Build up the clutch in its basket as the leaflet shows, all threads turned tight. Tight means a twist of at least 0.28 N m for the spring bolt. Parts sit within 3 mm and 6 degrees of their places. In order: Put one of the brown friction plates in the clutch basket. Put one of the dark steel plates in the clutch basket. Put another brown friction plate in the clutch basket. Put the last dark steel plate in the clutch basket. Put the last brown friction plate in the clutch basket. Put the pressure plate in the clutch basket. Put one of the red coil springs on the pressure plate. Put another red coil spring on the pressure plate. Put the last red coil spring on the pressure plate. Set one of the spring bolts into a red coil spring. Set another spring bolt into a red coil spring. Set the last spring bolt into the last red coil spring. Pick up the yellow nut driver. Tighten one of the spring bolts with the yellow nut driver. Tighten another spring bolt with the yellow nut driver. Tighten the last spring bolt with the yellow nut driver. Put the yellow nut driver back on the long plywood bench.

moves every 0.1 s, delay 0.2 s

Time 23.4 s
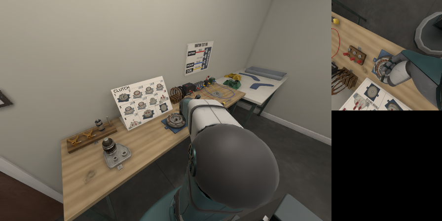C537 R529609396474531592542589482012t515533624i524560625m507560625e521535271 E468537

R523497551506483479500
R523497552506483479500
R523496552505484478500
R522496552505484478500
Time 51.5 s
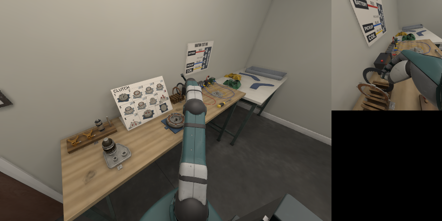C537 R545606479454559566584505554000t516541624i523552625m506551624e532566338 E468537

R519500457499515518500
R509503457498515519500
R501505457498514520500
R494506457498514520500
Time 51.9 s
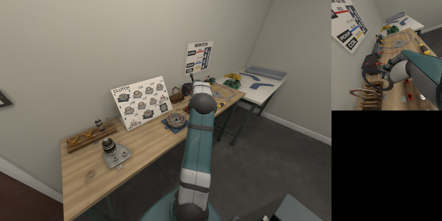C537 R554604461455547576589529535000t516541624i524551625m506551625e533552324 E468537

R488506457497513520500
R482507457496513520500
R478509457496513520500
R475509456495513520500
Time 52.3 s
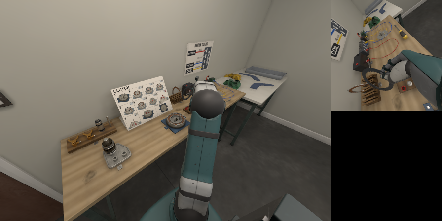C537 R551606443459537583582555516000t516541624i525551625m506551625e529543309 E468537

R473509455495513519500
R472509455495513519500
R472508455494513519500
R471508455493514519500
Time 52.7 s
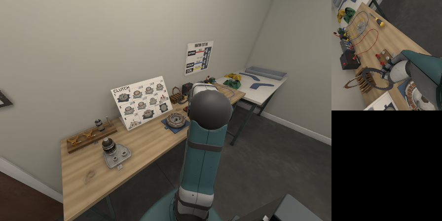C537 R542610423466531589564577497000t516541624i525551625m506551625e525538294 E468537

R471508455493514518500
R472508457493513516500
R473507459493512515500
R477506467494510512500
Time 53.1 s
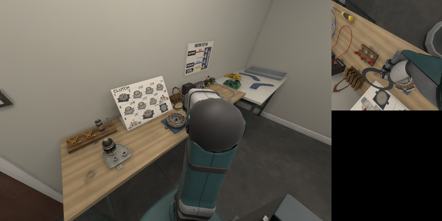C537 R531614404477531592538590479000t516541624i525551625m506551625e522535279 E468537

R484504478496506508500
R490502489497503504500
R494501495498501502500
hold
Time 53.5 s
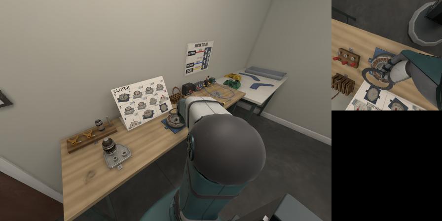C537 R524616391485535593521593469000t516541624i525551625m506551625e522535270 E468537

R498500500
hold
hold
hold
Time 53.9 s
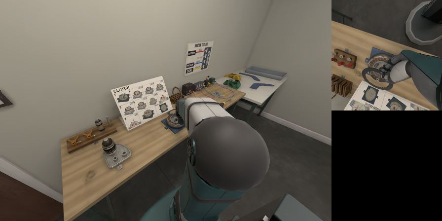C537 R523616391485536592520593468000t516541624i525551625m506551625e522535270 E468537

hold
R500507500499503502500
R500514501498505504500
R499517502499505504500
R499516501499504503500
R500514499
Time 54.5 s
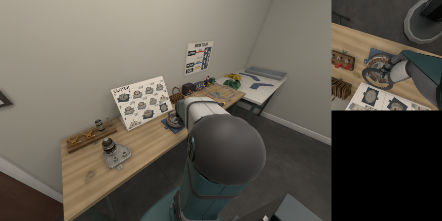C537 R523620391488537592515592465000t516541624i525551625m506551625e522535274 E468537

R500512500
R500511500
R500509500t501531483i495485492m498486492
R500505500
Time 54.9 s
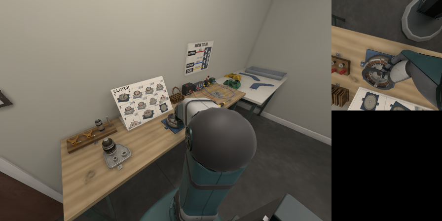C537 R523626391490537592512592464000t516541624i525551625m506551625e522535277 E468537

hold
hold
Rt501524489i497488495m497490495
Rt500508497i499496498m499496498
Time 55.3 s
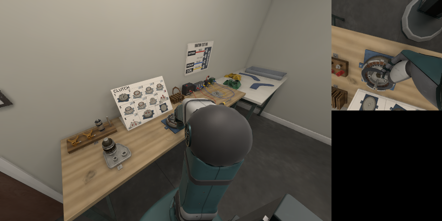C537 R523628391490537592512592464000t516541624i523551625m508552625e522535278 E468537

Rt500499500i500501500m500501500
Rt500497500i500503500m501503500
Rt500496500i500505500m501505500
Rt499494500i500506500m500508500
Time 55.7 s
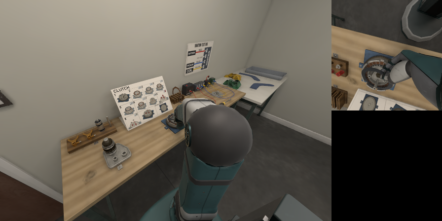C537 R523628391490537592512592464000t516539624i524554625m508554625e522535278 E468537

Rt499496500m499505500
hold
R500502499
R500503496m499503501
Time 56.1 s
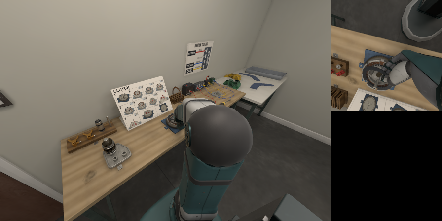C537 R523628391490537592513592464010t515534624i524559625m508558624e522535278 E468537

R500504493m499504501
R501504491m499505502
R501504490m499506502
R501503489m499507502
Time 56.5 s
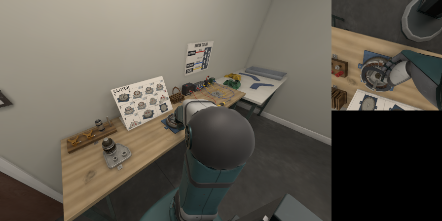C537 R523629389490537592513593464009t515534624i524559625m506556624e522535276 E468537

R501498489500501500500
R502489489m501500500
R502479491m501498499
R501466498501499499500m501497499
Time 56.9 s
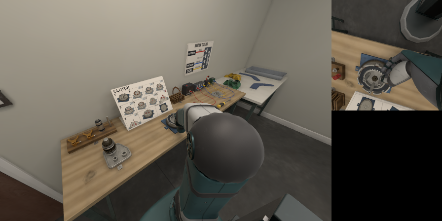C537 R524627384491537592512592464012t515534624i524560625m506563626e522535270 E468537

R502458508501497497500m500498500
R507463524503490492500
R512473539506484487500
R515485547507480483500
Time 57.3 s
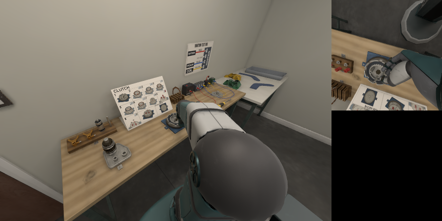C537 R525612388486536592520592467011t515534624i524560625m506560625e522535266 E468537

R517492549507479480500
R517495550507479479500
R517495550507479478500
R517495549507479477500
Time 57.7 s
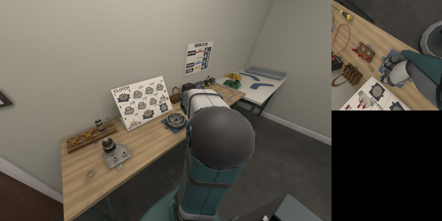C537 R530607408468534588552584487011t515534624i524560625m506560625e522535281 E468537

R517495548506480477500
R516494548506481477500
R516494548506481476500
R515494547505481475500
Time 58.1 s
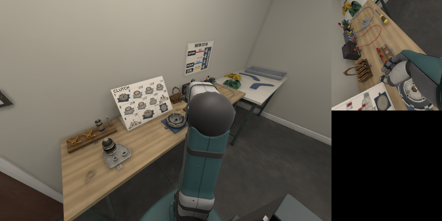C537 R536604429454540579577562513011t515534624i524560625m506560625e525539298 E468537

R515494547505482475500
R514495548505483475500
R512497548504483475500
R507502549504484476500
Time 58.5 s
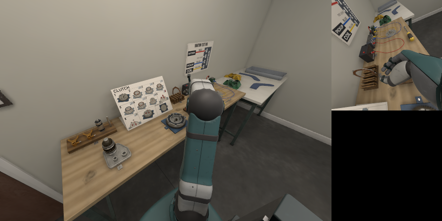C537 R542602449451554569587530539011t515534624i524560625m506560625e529546315 E468537

R501509549504486479500
R491518542503489487500
R485524533502493494500
R486521522
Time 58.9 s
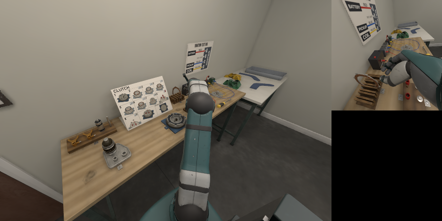C537 R542606468455565561582503558011t515534624i524560625m506560625e530559331 E468537

R491514513501498500500
R495507506
R497503502
hold
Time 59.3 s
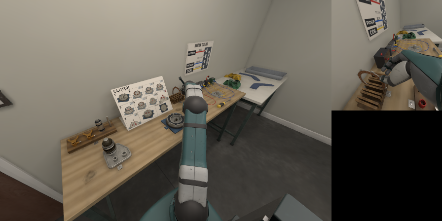C537 R538613475454565560579501561011t515534624i524560625m506560625e530565338 E468537

hold
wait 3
R498503504
R495507508500499500500
R493509511
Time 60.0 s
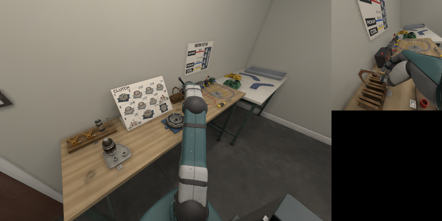C537 R538613475453565560579501561011t515534624i524560625m506560625e530566339 E468537

R493509510501499500500
R494508508501499500500
R495506506
R497503504
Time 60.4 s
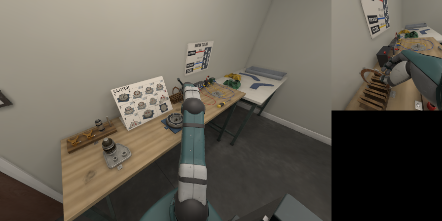C537 R535617479453565559578501562011t515534624i524560625m506560625e529570342 E468537

R499501501
hold
hold
Rt500503500i500496500m500495500
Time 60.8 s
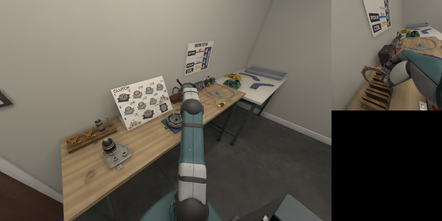C537 R534618481452565559578500562011t515534624i524560625m506560625e529571343 E468537

hold
Rt500503500i500496500m500495499
Rt500503500i500495500m500495499
Rt500503500m500495500
Rt500501500i500496500m500499500
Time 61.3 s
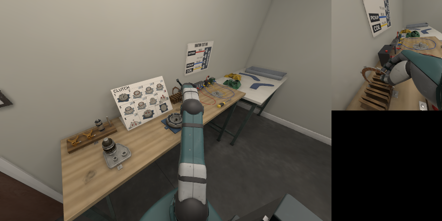C537 R534618481452565559578500562003t515537624i524555625m506554625e529571343 E468537

Rt501511496i498496498m499496497
Rt503524490i497490495m499491494
Rt505532483i496486492m499486491
Rt504530485
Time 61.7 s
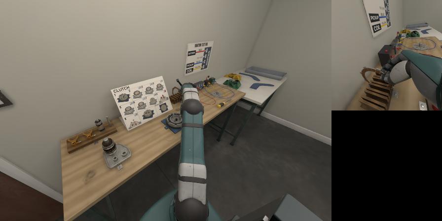C537 R534618481452565559578500562000t515539624i523552625m506552625e529571343 E468537

R500498500i497485493m499485492
R500492500
R500484500
R500475499
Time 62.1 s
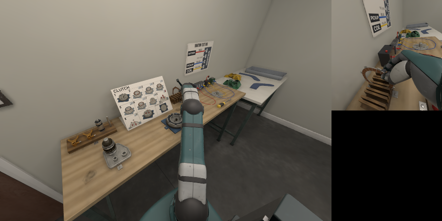C537 R534617481452565559578500562000t515540623i523552625m506552624e529571343 E468537

R501471497
R509474487500504505500
R519481475499509511500
R526488465499513515500
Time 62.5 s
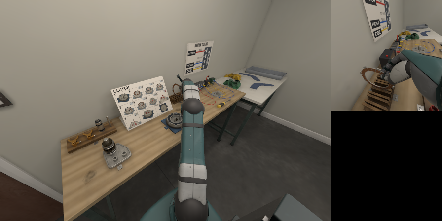C537 R535607480452564560579501562000t515540623i523552625m508552625e529567340 E468537

R528495461499515516500
R523500459499515517500
R517502458498515518500
R508504458498515519500
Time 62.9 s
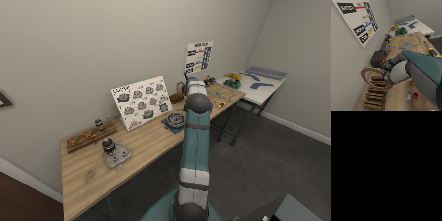C537 R545602465452554569587520545000t515540623i524552625m508552625e531554326 E468537

R502506459498514519500
R495507459498514519500
R490508459497513519500
R485509458496513519500
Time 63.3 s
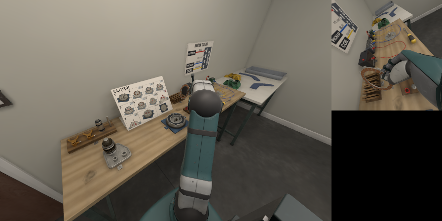C537 R548604447455542579586545525000t515540623i524552625m508552625e529545312 E468537

R482510458496513519500
R480511458496513519500
R478511458496514519500
R477510458495514519500
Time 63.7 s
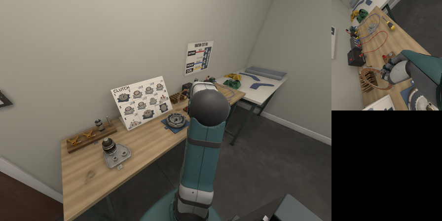C537 R542607429461533586573568507000t515540623i524552625m508552625e526539298 E468537

R477510457495514519500
R476511456494514518500t504530485i497486494m497485491
R476510456494514518500
R476509459494514517500
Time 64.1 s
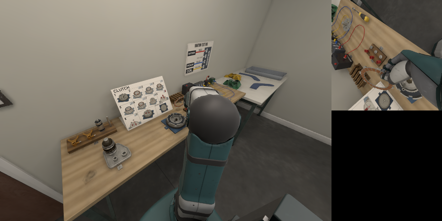C537 R534612411471529591550586489000t515540623i524552625m508552625e523535283 E468537

R478508463494512515500t504530484i494489494
R484506473495509510500
R489504483497505506500
R493502492498502503500
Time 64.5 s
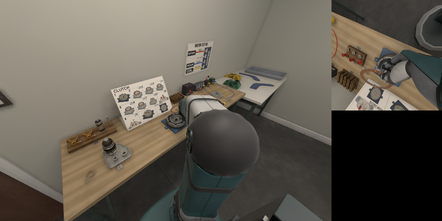C537 R526615394483531593526593474000t515540623i525551625m506552625e522535271 E468537

R496501497499501502500t504529485i495486493
hold
R499500500
Ri499483492
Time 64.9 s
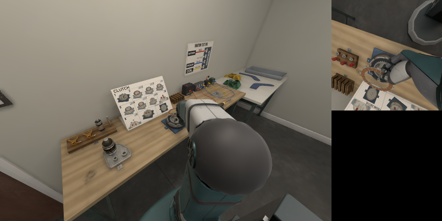C537 R524616390485532593521593471000t515541623i521553625m506552624e522535269 E468537

hold
hold
R500507500498499500500
R501513500497499499500
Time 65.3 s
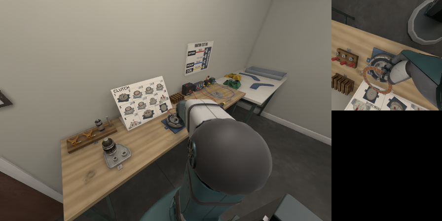C537 R524616390485532593521593471000t516541623i522553625m506551624e522535269 E468537

R502516501497499499500
R502516500497499499500
R501515499t502529485i497484493
R500513500
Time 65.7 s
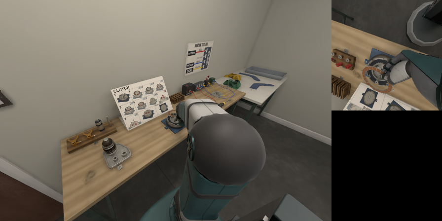C537 R524622391484536592522592468000t516541623i523553625m506551624e522535274 E468537

R500511500
R500509500
R500506500
hold
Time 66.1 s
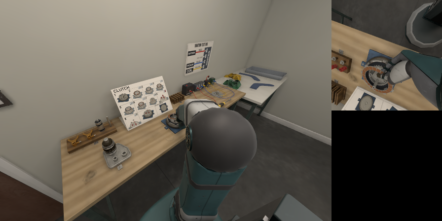C537 R524627390484537591523592467000t516541623i523553625m506551624e522535277 E468537

hold
Rt501529486
Rt500522490i498488495m499490494
Rt500508497i499496498m500496498
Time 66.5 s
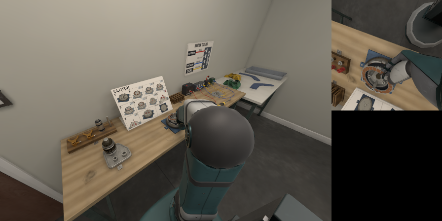C537 R524628390484537591523592467000t516540623i523553625m506551624e522535277 E468537

Rt500499500i500501500m501501500
Rt501497500i500503500m501503500
Rt500496500i500504500m500504500
hold
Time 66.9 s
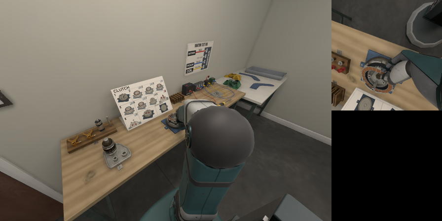C537 R524628390484537591523592467001t516538624i523555625m506553625e522535277 E468537

Rt500499500
Ri500501500m500501500
R500500499
R500501496m500501500
